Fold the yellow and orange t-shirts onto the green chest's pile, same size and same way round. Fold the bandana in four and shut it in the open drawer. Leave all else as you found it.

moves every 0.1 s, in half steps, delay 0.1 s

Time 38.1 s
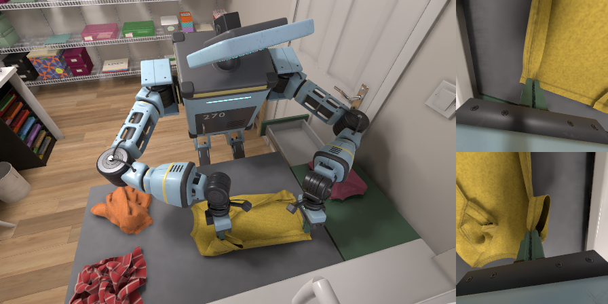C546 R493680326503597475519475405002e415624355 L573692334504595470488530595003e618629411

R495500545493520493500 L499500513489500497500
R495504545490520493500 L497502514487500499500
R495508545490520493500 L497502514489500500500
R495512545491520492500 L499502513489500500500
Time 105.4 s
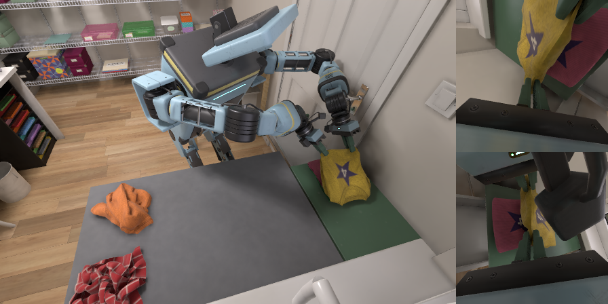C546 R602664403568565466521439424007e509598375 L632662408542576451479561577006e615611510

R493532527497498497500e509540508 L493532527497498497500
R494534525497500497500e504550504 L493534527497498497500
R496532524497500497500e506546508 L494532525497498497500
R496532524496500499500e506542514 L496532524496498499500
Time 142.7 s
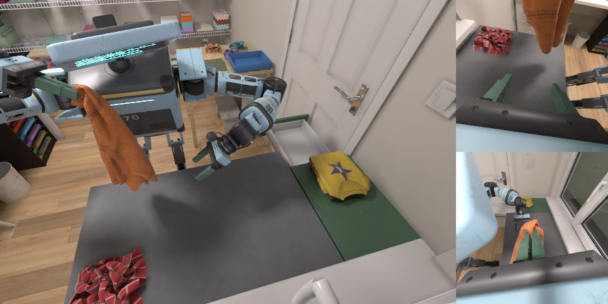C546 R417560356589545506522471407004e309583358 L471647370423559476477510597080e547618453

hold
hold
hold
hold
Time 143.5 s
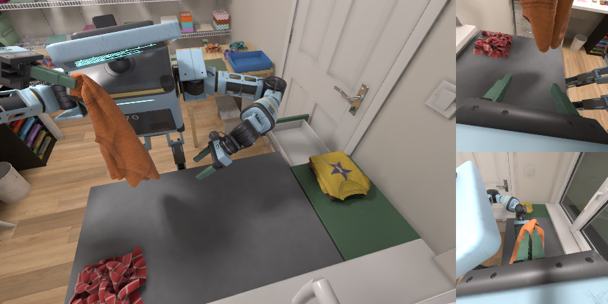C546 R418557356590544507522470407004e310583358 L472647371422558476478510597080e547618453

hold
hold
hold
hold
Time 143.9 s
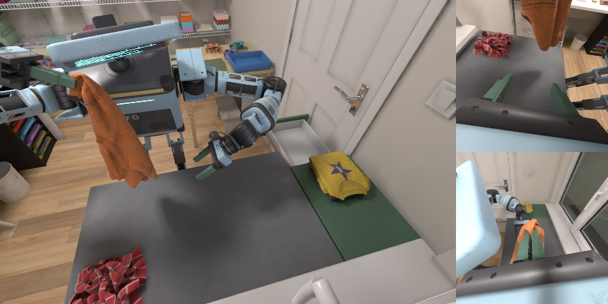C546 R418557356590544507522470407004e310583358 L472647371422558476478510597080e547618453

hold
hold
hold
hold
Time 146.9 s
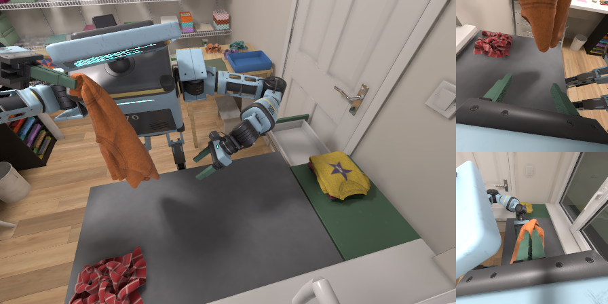C546 R418557356590544507522470407004e310583358 L472647371422558476478510597080e547618453

R508500486472494514500 L507500493500500506500
R508500486472492514500 L507498493500500506500
R507500487472492514500 L507498493500500506500
R507502487473494516500 L506500491500502506500
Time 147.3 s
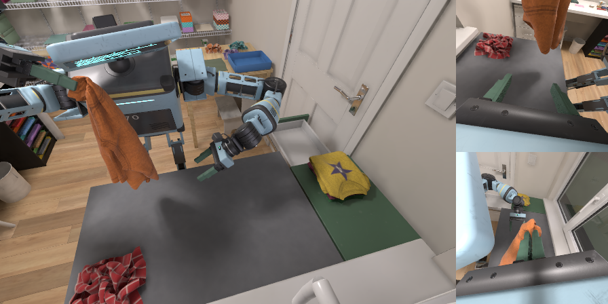C546 R419558354585552502530456415004e314579358 L473647369420555476477509597080e547618453

R507502487473494516500 L506500491500502506500
R507502484472492514500 L507498493500500506500
R506500486472492514500 L507498493500500506500
R506500486472492514500 L507498490500500506500
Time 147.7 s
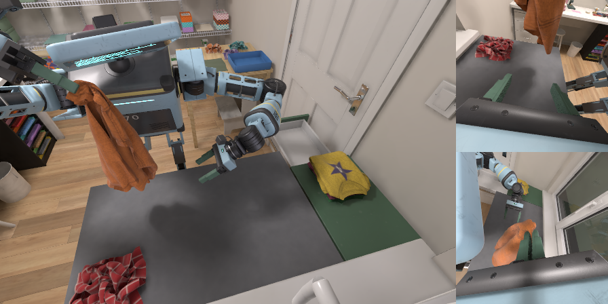C546 R421558351579562495540444428004e319574358 L474647367417551476478508597080e547619452

R507502487472492514500 L507498490500500506500
R508502486473494516500 L507500490501500507500
R507500487473494516500e516476510 L507500490501500507500e499498493
R507500487472492514500e513476510 L506500491500502506500
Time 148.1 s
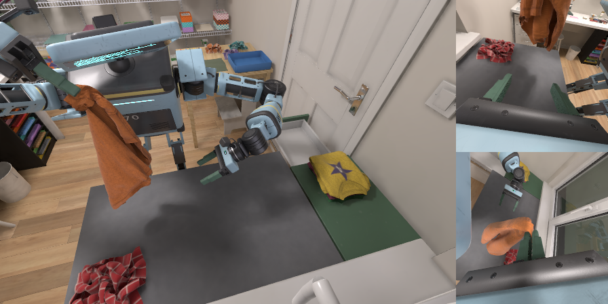C546 R422558348572568486550435442003e323570359 L476647365415547477477507597080e546620451

R507500487473492513500 L508498491499502504500
R507500487473492513500 L507498490500500506500
R508502489472494514500 L507498490500500506500
R508500489473494516500 L507498490500500506500
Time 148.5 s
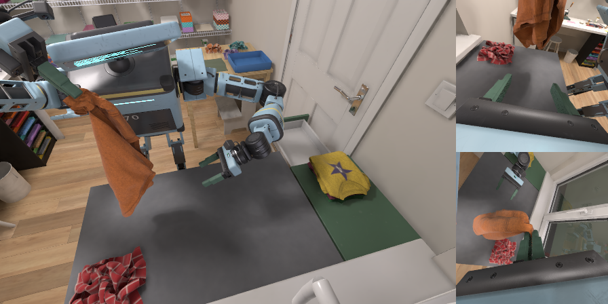C546 R424558345566571476560431459003e326566361 L477646363413544477478506597080e546621450

R508500489476490519500 L507498490500500506500
R507502490479488521500 L507498490501500507500
R507502490482486521500 L507498490501500507500
R508502491483486523500 L508498489500500508500
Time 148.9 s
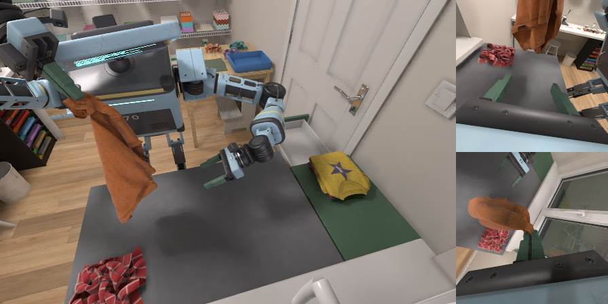C546 R426559343558575467571434476003e331563362 L479646361411540478478505597080e546622448

R508504491485486524500 L507498487500500508500
R506504491485486524500 L506500489500500506500
R506504491483486523500 L508498489500500506500
R506504491483486523500 L508496489499500507500
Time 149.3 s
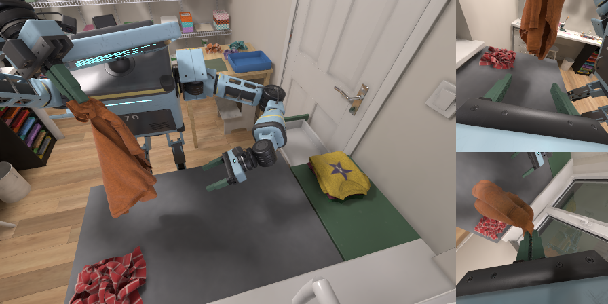C546 R427559341548580464584446492003e337560363 L480646359409535478478503597080e545624446

R507504490483486526500 L507496487500500508500
R507504490483488526500 L506496489501500507500
R508506491483488523500 L507498487500500506500
R507506490483486523500 L507498487499500507500
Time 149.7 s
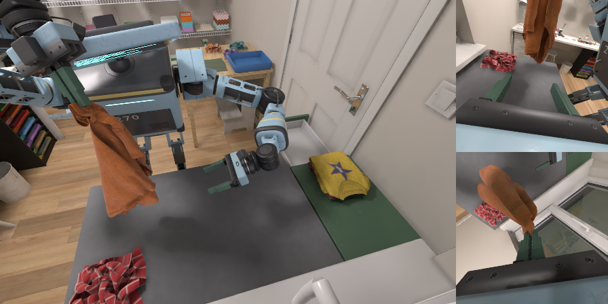C546 R429561338536583457593464508003e344556366 L482645356407529478478502597080e544626444

R506504491485486524500 L507498487500500508500
R506504491485486524500 L507496487501500507500
R507504490483486523500 L508494486501500507500
R507506490485486521500 L507496487500500506500
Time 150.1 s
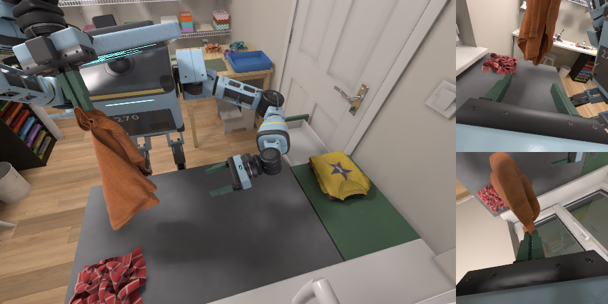C546 R430562336527583451596482522003e349555368 L484644353405524478478500597080e543628441

R503502494490492516500 L503498492
hold
hold
R500500500
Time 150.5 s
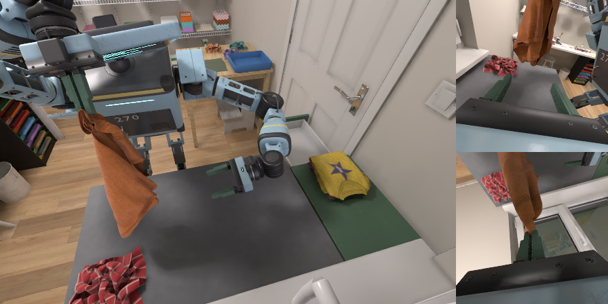C546 R431562335522582447596492527003e351554369 L485644352405522478478500597080e543628440

hold
hold
hold
hold
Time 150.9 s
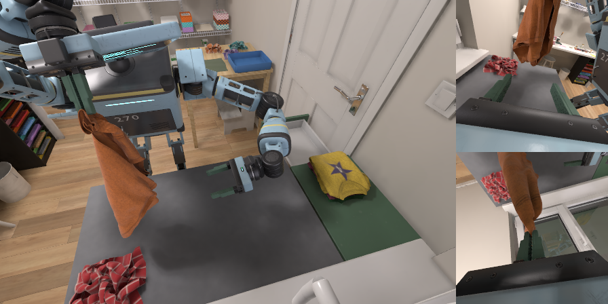C546 R431562335522582447596492527003e351554369 L484644352405522478478500597080e543628440

hold
hold
hold
hold
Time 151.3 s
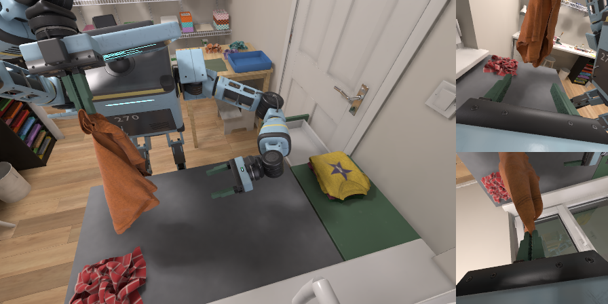C546 R431562335522582447596492527003e351554369 L484644352405522478478500597080e543628440

hold
hold
hold
hold
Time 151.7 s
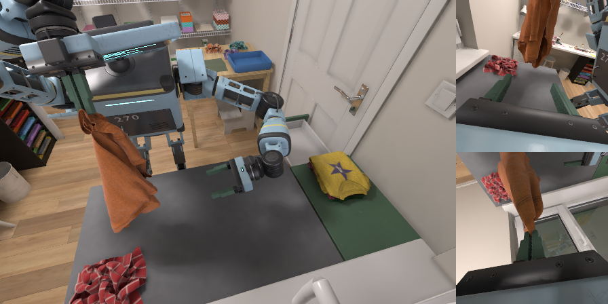C546 R431562335522582447596492527003e351554369 L484644352405522478478500597080e543628440

hold
hold
hold
hold
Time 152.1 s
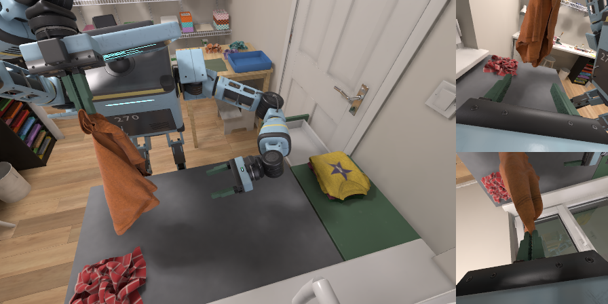C546 R431562335522582447596492527003e351554369 L484644352405522478478500597080e543628440

hold
hold
hold
hold
L465498513499500501488e499516507
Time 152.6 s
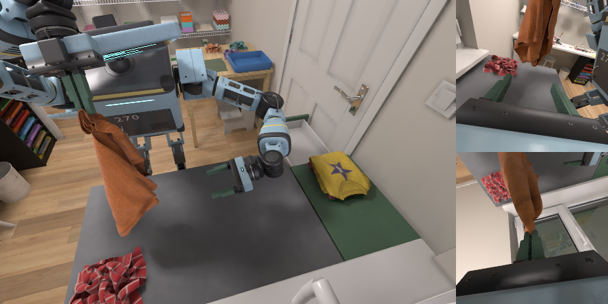C546 R431562335522582447596492527003e351554369 L484644352405522478478500597080e543628440

L428498524500500503475
L412498526
L414494522500500500484
L411496519
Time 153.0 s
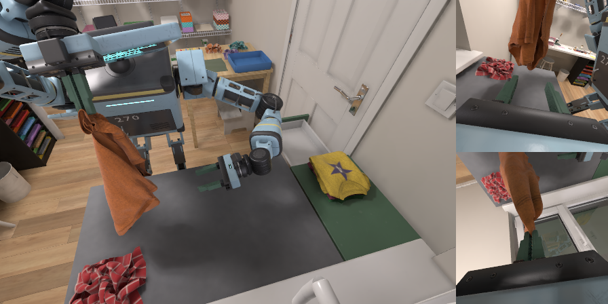C546 R431562335522582447596492527003e351554369 L472643355405521478478500597055e543631442

L410496515500500500492
L411496508e489508469
L417496502e487506462
L448498499
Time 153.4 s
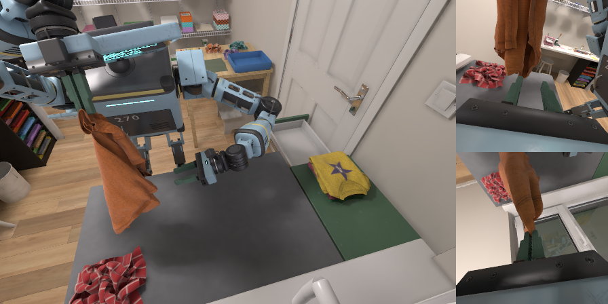C546 R431562335522582447596492527003e351554369 L453642358405521478478500597038e541633438

hold
hold
hold
hold
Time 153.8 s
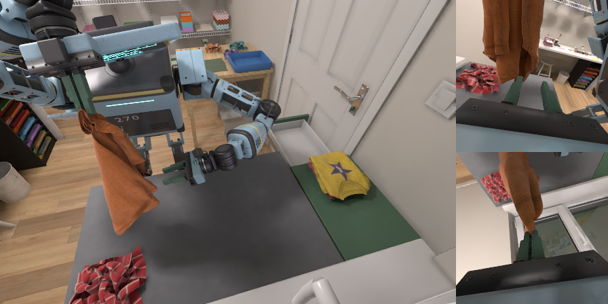C546 R431562335522582447596492527003e351554369 L446642358405521478478500597038e540634434

hold
hold
L501500499
hold
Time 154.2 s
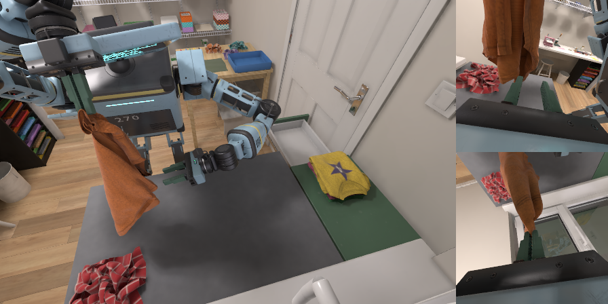C546 R431562335522582447596492527003e351554369 L446642358405521478478500597038e540634434

hold
hold
hold
hold
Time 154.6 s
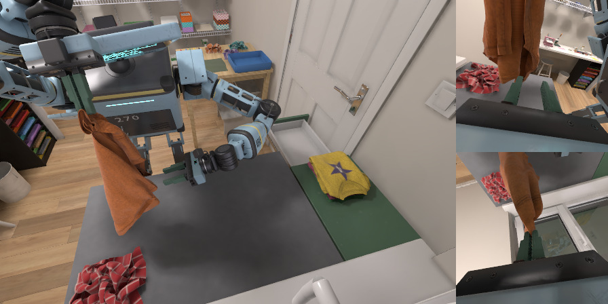C546 R431562335522582447596492527003e351554369 L446642358405521478478500597038e540634434

hold
hold
hold
hold
L479500496
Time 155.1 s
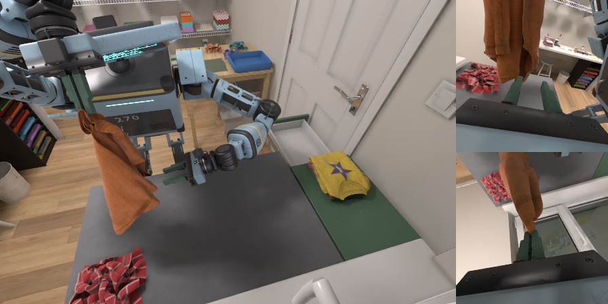C546 R431562335522582447596492527003e351554369 L446642358405521478478500597038e540634434

L460500492
L452500489
L455500489
L455500489
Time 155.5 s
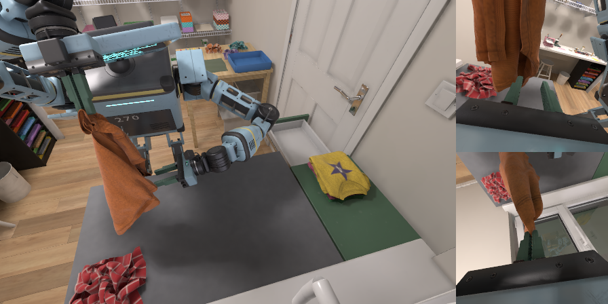C546 R431562335522582447596492527003e351554369 L437642355405521478478500598038e537636428

L456502490e483496463
L453502490501502499500
L456500490
L475500494
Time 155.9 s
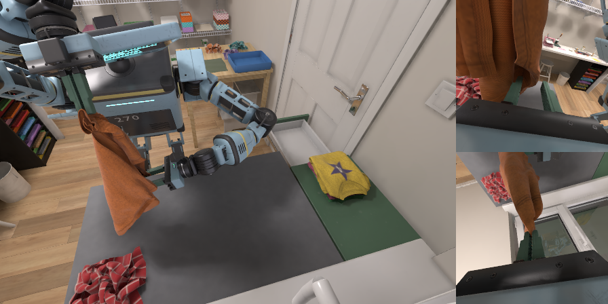C546 R431562335522582447596492527003e351554369 L428642353405522479479500598038e534635422

L493500499
hold
L500500500500500500482
hold
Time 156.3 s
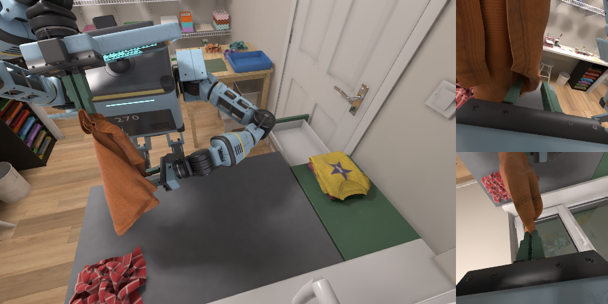C546 R431562335522582447596492527003e351554369 L426642353405522479478500598032e532635419

hold
hold
L500500500500500500490
L500500500500500500490
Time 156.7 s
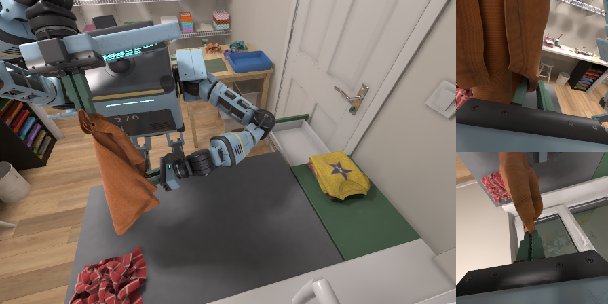C546 R431562335522582447596492527003e351554369 L426642353405522479478500598013e532635419

L500500500500500500495
L500500500500500500495
hold
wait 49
R499510496501500499500 L524484501496498487500
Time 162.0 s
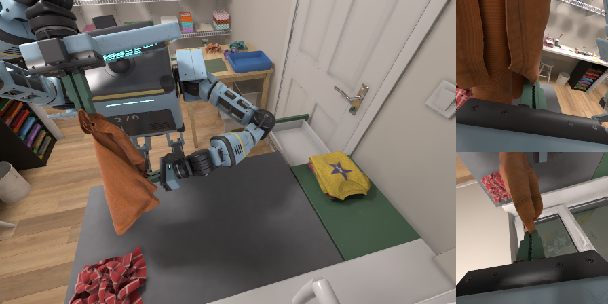C546 R431562335522582447596492527003e351554369 L426642353405522479478500598003e532635419

L544468501491496477500
R499504499 L534474500494498483500
L511492500499500493500
hold
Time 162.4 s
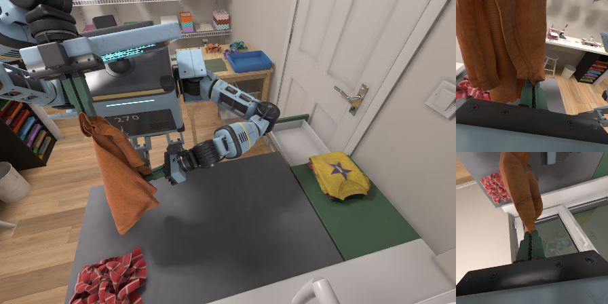C546 R431564335523582448596491527003e350555368 L433638353408532477477505597003e536628421

hold
R500500500
hold
hold
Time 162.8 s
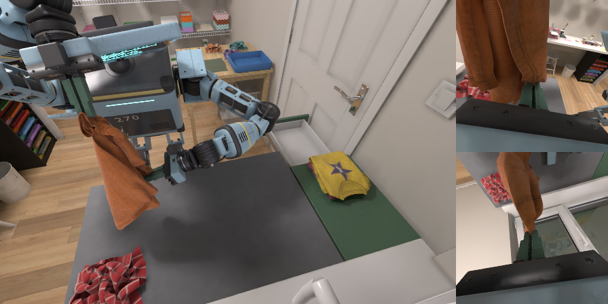C546 R431564335523582448596491527003e350555368 L433638353408532477477506597003e536627421

R500500500500500500521
hold
hold
hold
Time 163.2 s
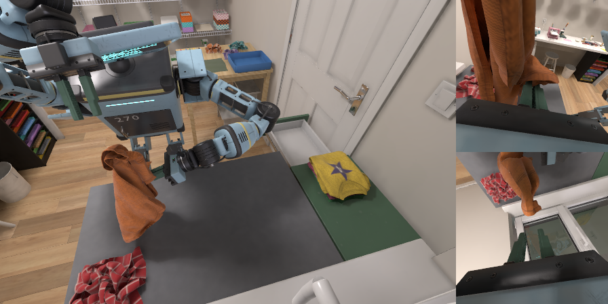C546 R431564335523582448596491527024e350555368 L432638353408532477477506597003e536628421

R500500500500500500520
hold
hold
hold
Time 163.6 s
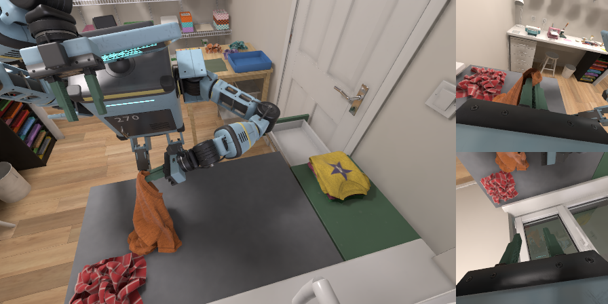C546 R431564335523582448596491527044e350555368 L432638353408532477477506597003e536628421

hold
hold
hold
hold
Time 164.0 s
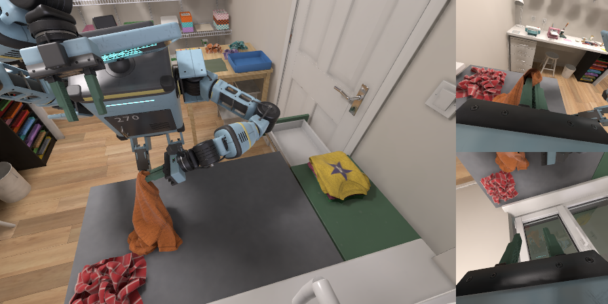C546 R431564335523582448596491527044e350555368 L432638353408532477477506597003e536628421

hold
hold
hold
hold
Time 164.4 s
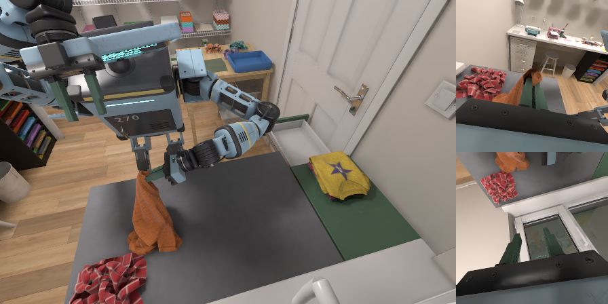C546 R431564335523582448596491527044e350555368 L432638353408532477477506597003e536628421

hold
hold
hold
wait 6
Re503510492
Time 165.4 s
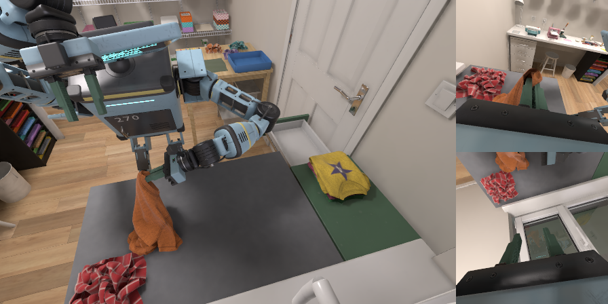C546 R431564335523582448596491527044e350555368 L432638353408532477477506597003e536628421

Re513524482
Re517532477 L500500500
Re521534479
R499500499e521534482
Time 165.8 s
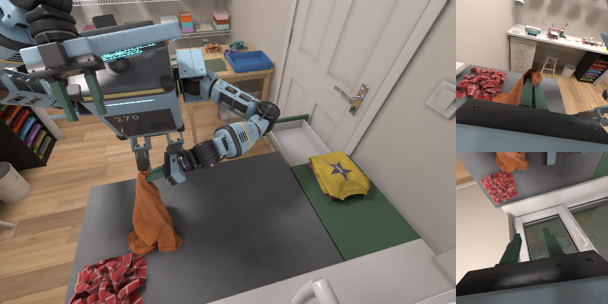C546 R431564335523582448596491527044e354561364 L432638353408532477477506597003e536627421

Re517528486
hold
hold
hold
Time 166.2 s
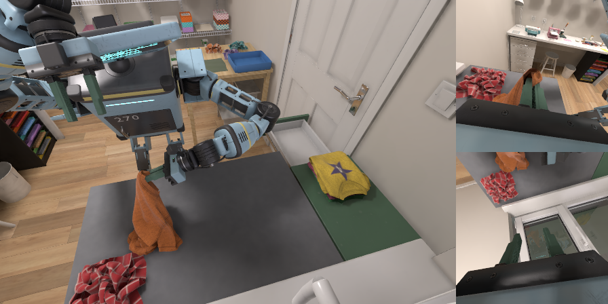C546 R430564335523582448596491527044e356564362 L432638353408532477477506597003e536627421

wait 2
R506504472503500500503e500492506 L506494500499500496500
R510510442504500501505e506494506 L511488500499500493500
R507514428504500501500 L517482500499500490500
R501520431504500501500 L520476500500500489500
